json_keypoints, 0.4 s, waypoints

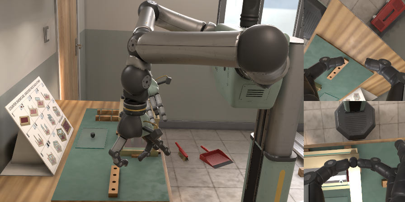R 356 -45 199, -37 4 -93, 1 100 4, 11, tips 0 -17 128, 23 78 145, 0 12 130, -23 89 140. L 457 386 219, 0 -1 -100, 82 57 0, 34, tips 0 27 129, 23 -102 129, 0 -25 131, -23 -100 131. Base. Camera 476 1161 656, -7 -95 -32, -100 6 5
{"right": {"points": [400.6, -49.6, 310.3, 356.3, -60.7, 198.3, 356.5, -30.0, 199.4], "thumb": [0.0, -16.7, 128.5], "index": [23.0, 77.8, 144.9], "middle": [0.0, 11.7, 129.9], "ring": [-23.0, 89.0, 140.1]}, "left": {"points": [457.2, 387.0, 339.1, 479.2, 401.6, 219.0, 434.9, 370.7, 219.2], "thumb": [0.0, 27.0, 129.1], "index": [23.0, -102.3, 129.0], "middle": [0.0, -24.7, 130.9], "ring": [-23.0, -100.1, 131.4]}, "base": [0.0, 0.0, 0.000]}

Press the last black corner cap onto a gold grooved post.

{"right": {"points": [400.6, -49.9, 301.6, 356.2, -55.6, 189.8, 356.4, -35.6, 190.6], "thumb": [0.0, -12.5, 126.0], "index": [23.0, 78.3, 144.4], "middle": [0.0, 3.2, 125.7], "ring": [-23.0, 89.4, 139.8]}, "left": {"points": [457.3, 387.3, 338.9, 479.3, 401.9, 218.7, 435.1, 371.0, 219.0], "thumb": [0.0, 27.4, 129.1], "index": [23.0, -101.9, 129.4], "middle": [0.0, -25.0, 130.8], "ring": [-23.0, -104.0, 127.5]}, "base": [0.0, 0.1, 0.000]}
